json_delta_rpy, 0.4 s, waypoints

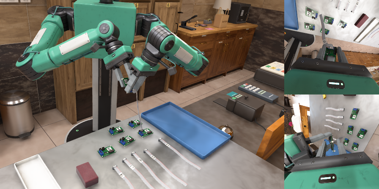R 636 103 247, 58 37 -73, -39 -66 -64, 36. L 657 120 229, -4 -40 -92, 71 -66 25, 39. Camera 1416 43 608, -88 13 -46, 10 99 9

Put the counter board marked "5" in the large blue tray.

{"right": {"position": {"x": -29.6, "y": -19.1, "z": 37.6}, "rotation": {"roll": 0.1, "pitch": -0.1, "yaw": 0.0}}, "left": {"position": {"x": -4.9, "y": 35.7, "z": -1.2}, "rotation": {"roll": 5.4, "pitch": -3.6, "yaw": -1.5}, "grip": 0.26}}
